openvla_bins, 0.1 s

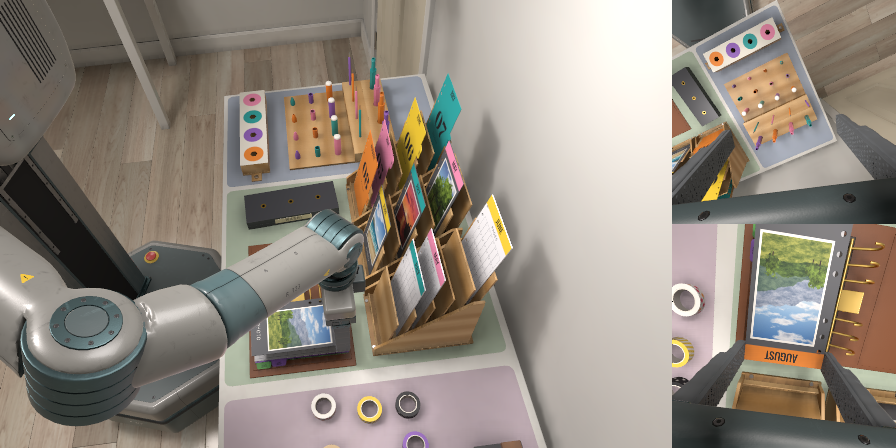R 6 170 922, 5 57 82, -11 -82 57, 94. L -40 -529 964, 4 57 82, 18 -81 55, 128. Camera 909, -5 -57 -82

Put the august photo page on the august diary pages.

128 130 130 128 128 128 182 128 128 128 128 128 128 255
